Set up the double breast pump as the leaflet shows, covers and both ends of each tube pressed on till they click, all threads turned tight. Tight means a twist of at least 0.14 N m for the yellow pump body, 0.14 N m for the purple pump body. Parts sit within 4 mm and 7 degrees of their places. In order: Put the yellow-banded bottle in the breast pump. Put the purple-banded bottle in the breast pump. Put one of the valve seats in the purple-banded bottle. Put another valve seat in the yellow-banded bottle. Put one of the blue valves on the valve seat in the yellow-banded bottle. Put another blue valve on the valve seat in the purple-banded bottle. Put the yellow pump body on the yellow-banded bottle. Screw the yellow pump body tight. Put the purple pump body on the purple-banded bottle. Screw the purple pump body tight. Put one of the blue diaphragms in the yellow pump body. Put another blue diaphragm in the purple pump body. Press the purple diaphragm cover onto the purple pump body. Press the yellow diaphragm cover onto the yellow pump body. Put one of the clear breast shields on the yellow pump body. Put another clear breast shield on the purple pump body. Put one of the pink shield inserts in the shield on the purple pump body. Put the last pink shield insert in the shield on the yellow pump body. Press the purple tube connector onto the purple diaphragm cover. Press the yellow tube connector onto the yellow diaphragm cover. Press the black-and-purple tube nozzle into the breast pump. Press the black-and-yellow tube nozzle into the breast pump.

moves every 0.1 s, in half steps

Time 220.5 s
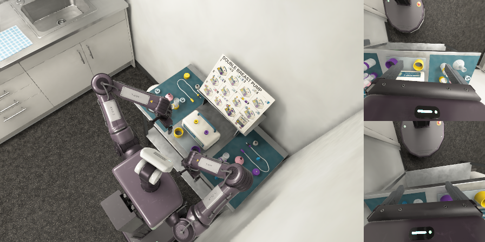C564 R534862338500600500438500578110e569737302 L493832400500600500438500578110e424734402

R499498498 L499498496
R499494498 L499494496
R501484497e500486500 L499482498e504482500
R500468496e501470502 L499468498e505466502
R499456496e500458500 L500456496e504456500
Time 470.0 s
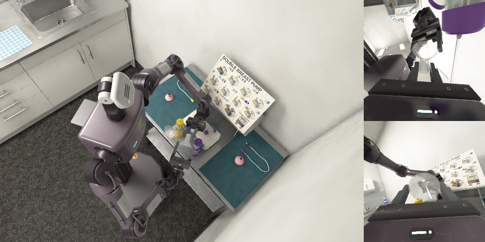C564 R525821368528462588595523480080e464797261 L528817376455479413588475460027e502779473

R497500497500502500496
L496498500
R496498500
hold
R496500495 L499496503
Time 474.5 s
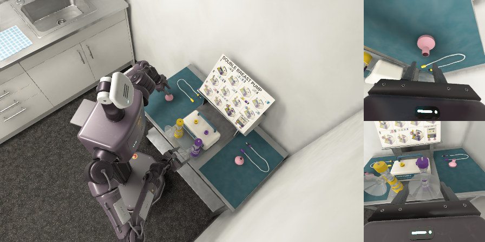C564 R524839360565550556565500424080e465780248 L500867483556582494511500599042e412796434

hold
L497498499
hold
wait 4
R505504507 L496518501
R512508515 L496538501499498498500
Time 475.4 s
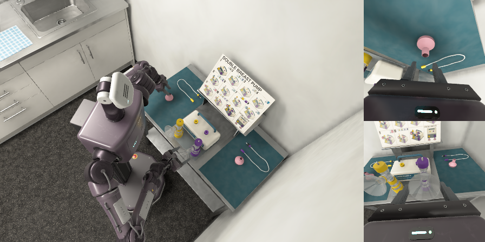C564 R525839360565550556565500424080e466780249 L500867483557582494511500599042e412797434

R512510515 L498542501
R509508512 L498538501
R507504506 L498532501
R504502505 L497524499
R504498505499500503500 L497512497
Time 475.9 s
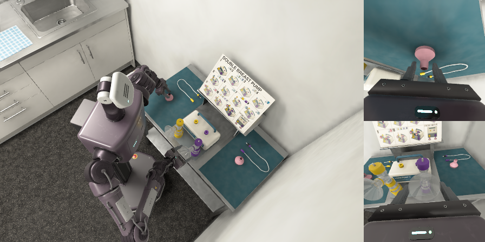C564 R528841364565550556565500424080e469782252 L500879484557582494511500599042e415799434

R507496506496500506500 L497502499
R507494508495500504500
R507496508497500503500
R507498506497500503500
R504500505
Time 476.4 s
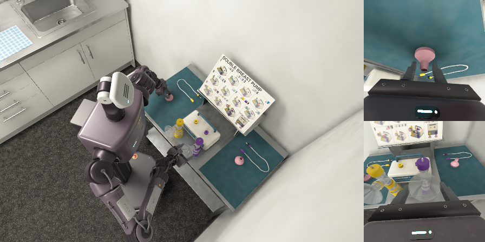C564 R531841366563555554565500424080e472781254 L500879484557582494511500599042e415800434

R505502507
R507506508
R507508508
R507508506e512498508
R504506505
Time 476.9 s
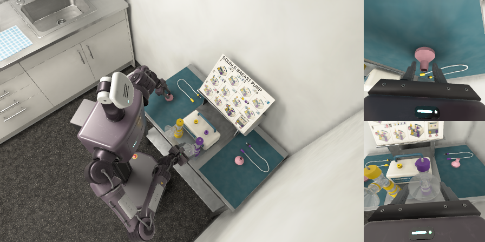C564 R533843368563555554565500424080e475782257 L500879484557582494511500599042e415800434

R503504503
R501502502
hold
hold
hold
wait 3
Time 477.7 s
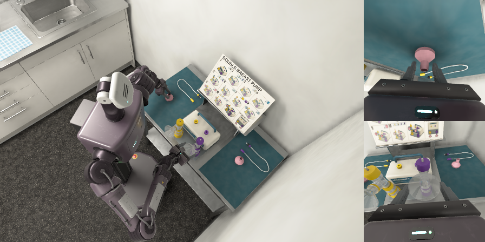C564 R534843369563555555565500424080e476782257 L500879484557582494511500599042e415800434

L501500502
hold
hold
hold
R494502496502498499500
R491502493
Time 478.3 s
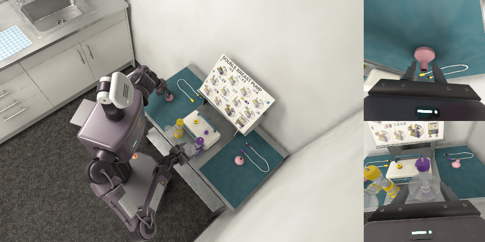C564 R534843369563555555565500424080e475782257 L500879484557582494511500599042e415800434

R488504492503500497500
R488504492504500494500
R491502493
R494500496501500497500
hold
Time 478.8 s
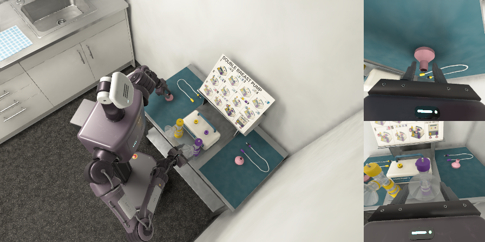C564 R532844367564552556566500425080e473783255 L500879484557582494511500599042e415800434

R497500499502500499516 L497498499500500500478
L497498499
hold
hold
hold
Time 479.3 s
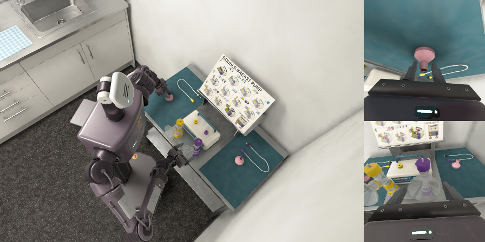C564 R532844367565551557566501425096e473783255 L500879484557582494511500599031e415800434

hold
hold
hold
R487490490502500499500 L499482496497504499500
R473472474504496499500 L501454491492510497500
R477454464512490498460 L505432479485516495500
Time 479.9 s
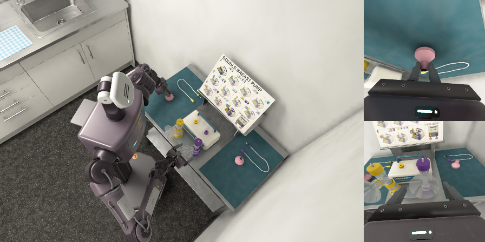C564 R529842364564550558567501425096e470781252 L501875483558581490514503599022e414798436

R503442463524484495460 L513424463479522495500
R526436466530480495460 L521426449476526494500e505476552
R540436470530478495500 L528432440475528490500e504468554
R543440473528476495460 L531438436475528490500e503462557
R544438474530476495460 L530442433475528490500e510468552
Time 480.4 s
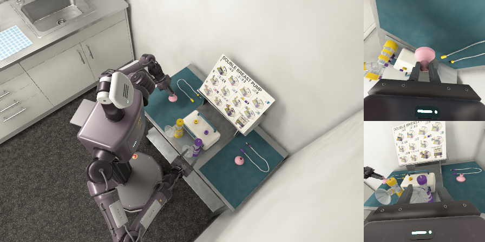C564 R536825355553530580580515441056e463770243 L507855469557572459538521590022e415790450

R542438475530476495464 L528444429474528489500e515472550
R544436474530476495500 L530444428476528488500e522478545
R542440481526478496500 L530446428476526488500e526480544
R537448490525480497500 L532450428473526487500e530490538
R527462498518484497500 L532452428473526487500e536504533
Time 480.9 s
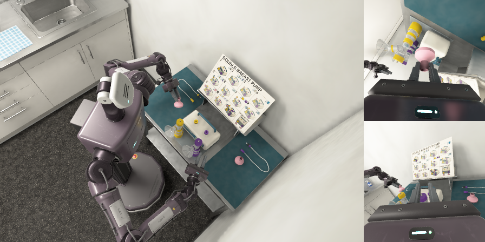C564 R549809350535505594590525465020e467769245 L517841449549552430562535570022e421784462

R512480504510492498500 L532452428475524486500e539500534
R501492504504498499500 L529452426475524486500e542502531
L529454426473524487500e549512526
L531458426473522485500e553508531
R497500499 L533460425473522485500e558510527
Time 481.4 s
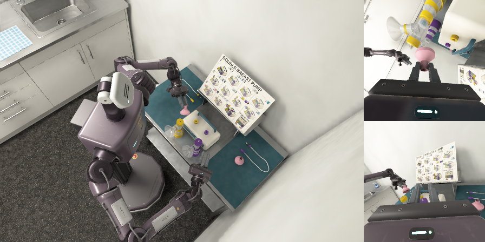C564 R551807351531500595592526470020e469770246 L525830431537529412579540546022e433786471

L533462425473522485500
L534464427473522485500
L531466426473520485500
L531468426473520485500
L531472426473520485500
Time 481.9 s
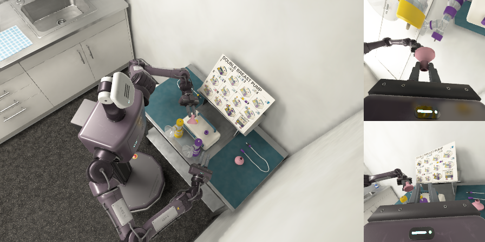C564 R551807351531500595592526470020e469770247 L536819408517497402592535515022e452793473

L533476425473518485500
L533478425473518485500
L534480427473518485500
L534480427471516486500
L531480426471516486500
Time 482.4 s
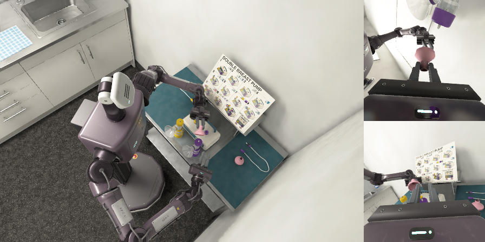C564 R551807351531501595592526470020e469770247 L547813388497469405597522490022e478800468

L529480426471516486500
L531478426469516486500
L526476430472514487500
L519474439476512488500
L509478456482510492500
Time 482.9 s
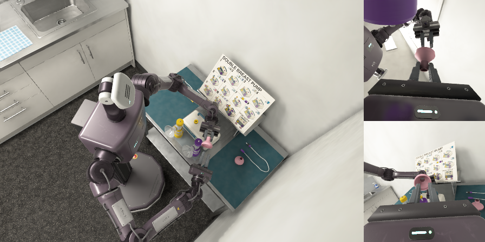C564 R551807351531500595592526470020e469770246 L556808369479445419596504472022e506798454

L502486478492506495500
L497494493
L495496498500500500500
hold
hold
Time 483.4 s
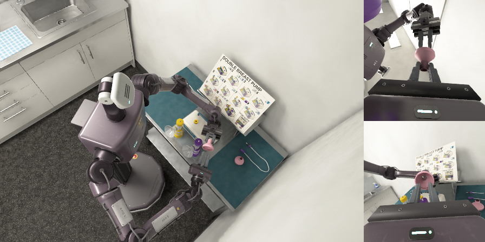C564 R551807351531500595592526470020e469770246 L556806366475442422595501470022e509797451

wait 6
R497498499 L496498500
hold
hold
hold
hold
hold
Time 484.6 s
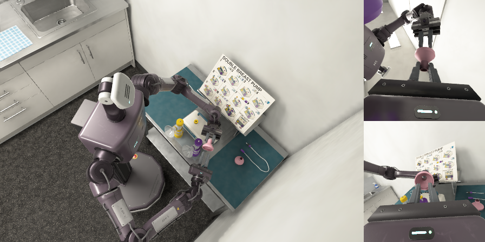C564 R551807351531500595592526470020e469770246 L556806366476443422595501470022e509797451

R503496518
R509494535502498499500
R509494535
R506498526
R501498514
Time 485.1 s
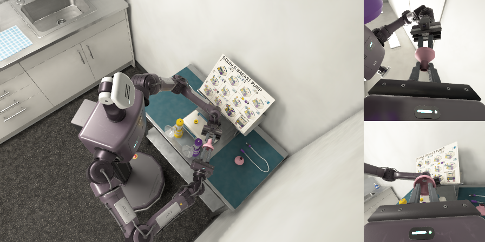C564 R553806358530500595592526471020e473772250 L556806366476443422595501470022e509797451

L495496498
hold
hold
R497500499500500500517
hold
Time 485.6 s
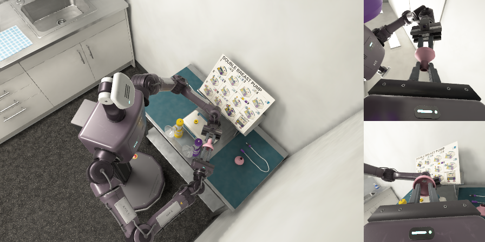C564 R554806358530500595592526471020e474772250 L556806366476443422595501470022e509797452

hold
hold
hold
hold
L496498500500500500515
hold
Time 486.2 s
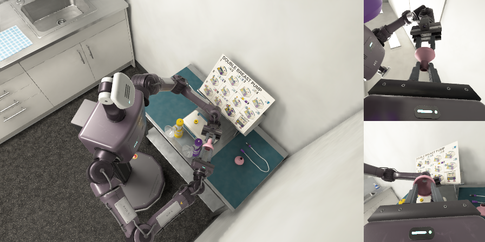C564 R553806358530500595592526471033e474772250 L556806366476443422595501470022e509797452

hold
hold
R495498493 L499498503
R487498473 L504498522
R477498453497502499500 L508492538
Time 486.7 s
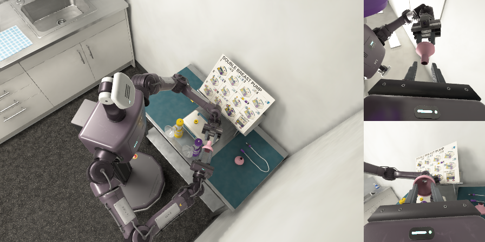C564 R552806354531500595592526470033e472772249 L557806370476443422595501470037e510796453

R458498454489510500500 L502470516
R438498468482516503500 L492444484
R428500492479520502500 L484440470
R425512510477522502500e459476477 L485450473
R432530518475522503500 L490472487
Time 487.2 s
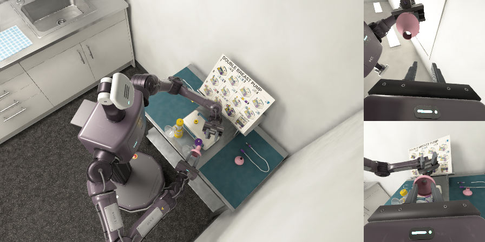C564 R535808350547518587585520450033e458764239 L556793366475443422595501470037e505801452

R443548518475520503500
R450562515475520503500
R453570512475520503500 L500498500
R455572511475520503500
R461572511475520503500
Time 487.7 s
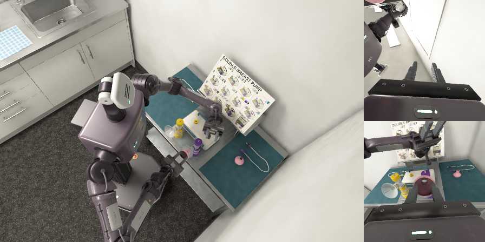C564 R523824354560536571574510433033e454770239 L556793366476443422595501470037e504802451

R473566513477518502500
R482556514482516503500e528540528
R494534511488510502500e523526521
R500514506e513510510
R501502502498502501500
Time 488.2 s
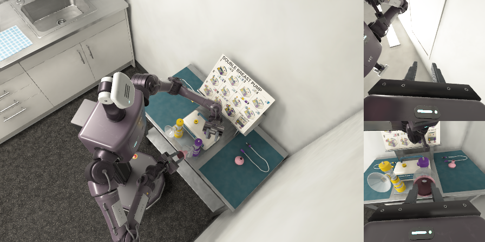C564 R520837357566547558565501424033e459779245 L556793366476442422595501470037e504802451

hold
hold
hold
R497500499
hold
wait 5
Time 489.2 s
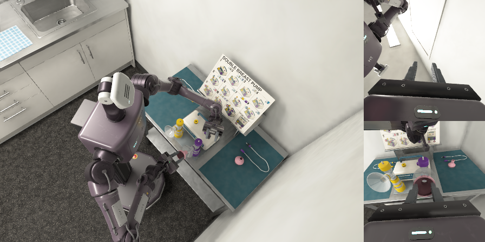C564 R520837357567547557565501424033e459779245 L556793366476443422595501470037e504802451

R505506509501500497500
R515512518
R519514521
R517512517499502498500
R513510512
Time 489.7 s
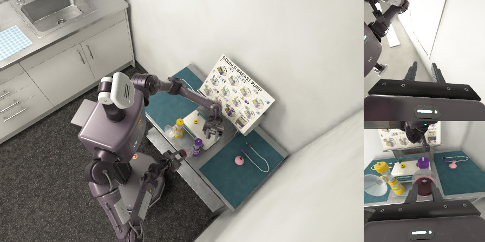C564 R524840361568546557565500424033e464783249 L556793366476443422595501470037e504802451

R508506510500500500500
R505504507
R505502507
R507498506499500503500
R507496506495500504500
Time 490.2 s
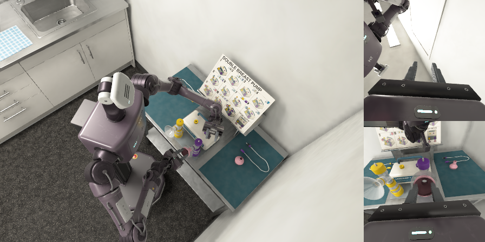C564 R527841363567547557564500424033e466784252 L556793366476443422595501470037e504802451

R507494508495500504500
R507496508497500503500
R507500506497500503500
R506504504
R508508505
